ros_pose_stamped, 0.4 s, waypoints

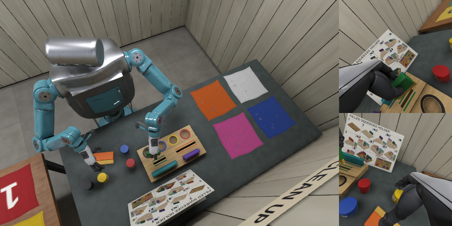R 428 -157 960, 1 34 -94, 97 -24 -8, 93, tips 15 -7 124, 21 100 125, 4 101 125. L 537 105 974, 6 -8 -100, -94 33 -8, 15, tips 15 -33 124, 20 -62 125, 4 -62 126. Base. Camera 761 25 2016, -34 24 -91, 48 88 6
right_pose: {position: {x: 0.4283, y: -0.1572, z: 0.9602}, orientation: {x: -0.780, y: -0.601, z: -0.108, w: 0.133}}
right_gripper: {position: 0.0928}
right_thumb: {thumb_x: 0.0151, thumb_y: -0.0072, thumb_z: 0.1240}
right_index: {index_x: 0.0208, index_y: 0.1002, index_z: 0.1254}
right_middle: {middle_x: 0.0039, middle_y: 0.1009, middle_z: 0.1253}
left_pose: {position: {x: 0.5373, y: 0.1054, z: 0.9744}, orientation: {x: -0.577, y: 0.815, z: -0.048, w: 0.001}}
left_gripper: {position: 0.0147}
left_thumb: {thumb_x: 0.0147, thumb_y: -0.0325, thumb_z: 0.1242}
left_index: {index_x: 0.0204, index_y: -0.0621, index_z: 0.1253}
left_middle: {middle_x: 0.0044, middle_y: -0.0623, middle_z: 0.1257}
base: {forward: 0.0000, left: 0.0000, turn_left: 0.000}

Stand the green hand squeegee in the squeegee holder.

right_pose: {position: {x: 0.4114, y: -0.1906, z: 0.9451}, orientation: {x: -0.823, y: -0.567, z: -0.023, w: 0.031}}
right_gripper: {position: 0.0913}
right_thumb: {thumb_x: 0.0151, thumb_y: -0.0062, thumb_z: 0.1240}
right_index: {index_x: 0.0208, index_y: 0.1003, index_z: 0.1253}
right_middle: {middle_x: 0.0039, middle_y: 0.1000, middle_z: 0.1253}
left_pose: {position: {x: 0.5572, y: 0.1273, z: 0.9626}, orientation: {x: -0.688, y: 0.726, z: -0.006, w: -0.003}}
left_gripper: {position: 0.0000}
left_thumb: {thumb_x: 0.0155, thumb_y: -0.0505, thumb_z: 0.1182}
left_index: {index_x: 0.0204, index_y: -0.0503, index_z: 0.1218}
left_middle: {middle_x: 0.0049, middle_y: -0.0544, middle_z: 0.1228}
base: {forward: -0.0002, left: 0.0000, turn_left: 0.000}
